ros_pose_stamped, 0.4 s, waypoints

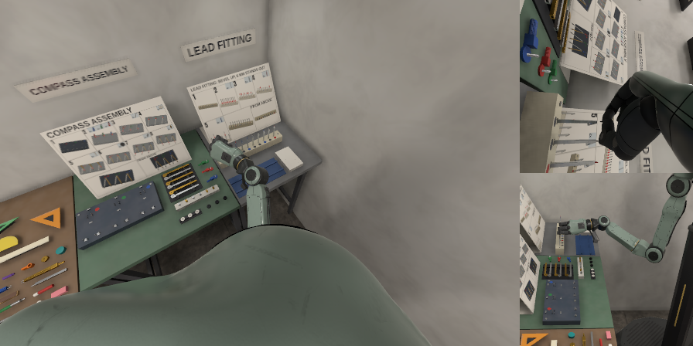R 604 316 920, 86 36 -36, -23 90 37, 0, tips 21 49 129, 26 60 130, 8 53 85, -13 49 75. Base. Head 14 56. Camera 99 18 1532, 54 14 -83, 25 -97 0
pose: {position: {x: 0.6037, y: 0.3165, z: 0.9203}, orientation: {x: 0.001, y: 0.825, z: 0.221, w: 0.520}}
gripper: {position: 0.0000}
thumb: {thumb_x: 0.0206, thumb_y: 0.0492, thumb_z: 0.1287}
index: {index_x: 0.0256, index_y: 0.0598, index_z: 0.1299}
middle: {middle_x: 0.0083, middle_y: 0.0526, middle_z: 0.0850}
ring: {ring_x: -0.0133, ring_y: 0.0491, ring_z: 0.0754}
base: {forward: 0.0000, left: 0.0000, turn_left: 0.000}
head: {pan: 0.250, tilt: 0.980}

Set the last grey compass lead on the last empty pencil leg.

pose: {position: {x: 0.6050, y: 0.3174, z: 0.9176}, orientation: {x: -0.016, y: 0.872, z: 0.166, w: 0.460}}
thumb: {thumb_x: 0.0225, thumb_y: 0.0534, thumb_z: 0.1273}
index: {index_x: 0.0258, index_y: 0.0570, index_z: 0.1286}
middle: {middle_x: 0.0082, middle_y: 0.0527, middle_z: 0.0852}
ring: {ring_x: -0.0133, ring_y: 0.0491, ring_z: 0.0755}
base: {forward: -0.0002, left: 0.0000, turn_left: 0.000}
head: {pan: 0.247, tilt: 0.980}
